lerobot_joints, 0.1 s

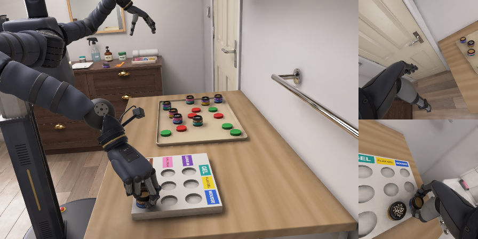R joints 69 118 -100 106 -131 40 -104, 261 -691 38, 0 0 -100, 49 -87 1, 32, tips 15 24 124, 24 71 126, 6 71 125, -10 43 56, -22 42 51. L joints 90 61 -56 117 75 -98 50, 495 270 320, 0 0 -100, -100 0 0, 96, tips 15 12 123, 21 -106 124, 4 -106 125, -13 -107 122, -28 -104 102. Torso joints 682. Base. Camera 183 -1261 467, 28 88 -38, 95 -32 -6
{"right_j1.pos": 68.7, "right_j2.pos": 118.0, "right_j3.pos": -100.2, "right_j4.pos": 106.0, "right_j5.pos": -130.9, "right_j6.pos": 40.4, "right_j7.pos": -104.3, "right_grip.pos": 33, "right_thumb_x.pos": 15.0, "right_thumb_y.pos": 24.5, "right_thumb_z.pos": 124.2, "right_index_x.pos": 23.9, "right_index_y.pos": 71.3, "right_index_z.pos": 125.5, "right_middle_x.pos": 6.4, "right_middle_y.pos": 71.1, "right_middle_z.pos": 124.7, "right_ring_x.pos": -10.5, "right_ring_y.pos": 43.1, "right_ring_z.pos": 55.8, "right_little_x.pos": -22.1, "right_little_y.pos": 41.8, "right_little_z.pos": 50.9, "left_j1.pos": 90.4, "left_j2.pos": 61.1, "left_j3.pos": -56.2, "left_j4.pos": 117.0, "left_j5.pos": 75.4, "left_j6.pos": -98.2, "left_j7.pos": 49.7, "left_grip.pos": 100, "left_thumb_x.pos": 15.1, "left_thumb_y.pos": 12.0, "left_thumb_z.pos": 123.1, "left_index_x.pos": 21.1, "left_index_y.pos": -105.7, "left_index_z.pos": 124.2, "left_middle_x.pos": 4.0, "left_middle_y.pos": -106.2, "left_middle_z.pos": 125.3, "left_ring_x.pos": -12.5, "left_ring_y.pos": -106.9, "left_ring_z.pos": 121.5, "left_little_x.pos": -28.1, "left_little_y.pos": -104.4, "left_little_z.pos": 102.2, "t1.pos": 682.2, "forward.pos": 0.0, "left.pos": 0.0, "turn_left.pos": 0.0}

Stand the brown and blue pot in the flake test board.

{"right_j1.pos": 68.6, "right_j2.pos": 117.9, "right_j3.pos": -100.3, "right_j4.pos": 105.9, "right_j5.pos": -130.8, "right_j6.pos": 40.4, "right_j7.pos": -104.3, "right_grip.pos": 33, "right_thumb_x.pos": 15.0, "right_thumb_y.pos": 23.0, "right_thumb_z.pos": 124.2, "right_index_x.pos": 23.8, "right_index_y.pos": 72.3, "right_index_z.pos": 125.5, "right_middle_x.pos": 6.4, "right_middle_y.pos": 71.2, "right_middle_z.pos": 124.7, "right_ring_x.pos": -10.7, "right_ring_y.pos": 43.4, "right_ring_z.pos": 55.6, "right_little_x.pos": -21.4, "right_little_y.pos": 41.0, "right_little_z.pos": 51.1, "left_j1.pos": 90.5, "left_j2.pos": 61.0, "left_j3.pos": -56.2, "left_j4.pos": 117.0, "left_j5.pos": 75.3, "left_j6.pos": -98.3, "left_j7.pos": 49.8, "left_grip.pos": 100, "left_thumb_x.pos": 15.1, "left_thumb_y.pos": 12.0, "left_thumb_z.pos": 123.1, "left_index_x.pos": 21.1, "left_index_y.pos": -105.7, "left_index_z.pos": 124.2, "left_middle_x.pos": 4.0, "left_middle_y.pos": -106.2, "left_middle_z.pos": 125.3, "left_ring_x.pos": -12.5, "left_ring_y.pos": -106.9, "left_ring_z.pos": 121.5, "left_little_x.pos": -28.1, "left_little_y.pos": -104.4, "left_little_z.pos": 102.2, "t1.pos": 681.9, "forward.pos": 0.0, "left.pos": 0.0, "turn_left.pos": 0.0}
